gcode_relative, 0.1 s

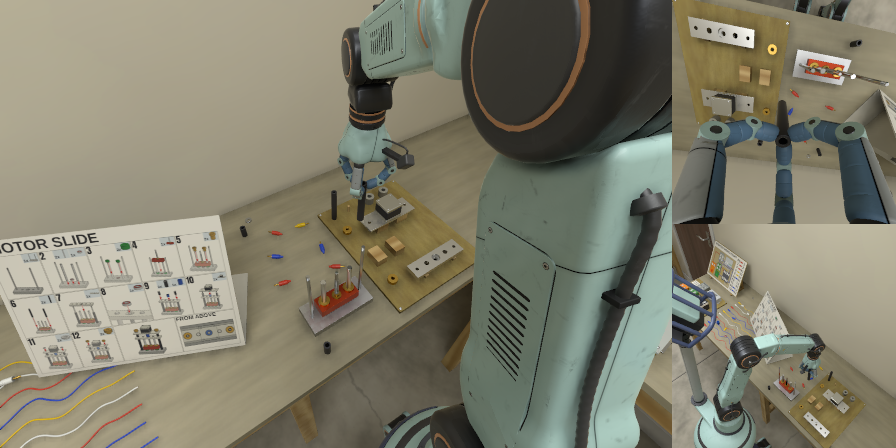R 411 -138 271, 0 0 -100, 35 94 0, 10, tips 0 -15 132, 11 7 132, -10 6 132. Base. Camera 38 167 696, 56 -37 -74, -55 -84 0

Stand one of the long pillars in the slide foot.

G91 G1 X-15.3 Y8.4 Z11.3 A0.0 B0.0 C0.0 S0.0
